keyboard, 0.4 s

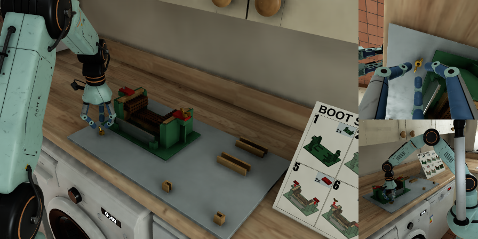R -252 598 920, -1 100 0, 82 1 57, 31, tips 0 -24 147, 20 12 146, -20 12 146. Base. Camera 658, 1 53 85, 100 -2 0

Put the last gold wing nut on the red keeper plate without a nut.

> f16 w2 x1
